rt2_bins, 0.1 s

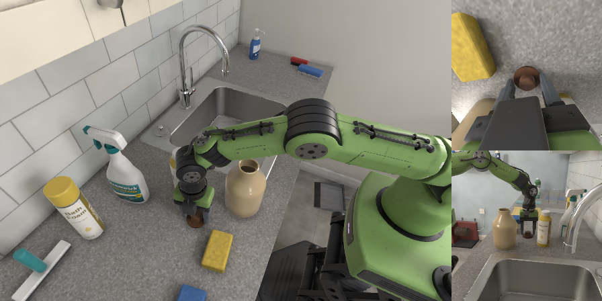R 519 189 27, 0 0 -100, 98 18 0, 54. Camera 319 470 656, 27 -63 -73, -90 -43 4

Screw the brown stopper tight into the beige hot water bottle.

0 128 128 127 128 128 128 109
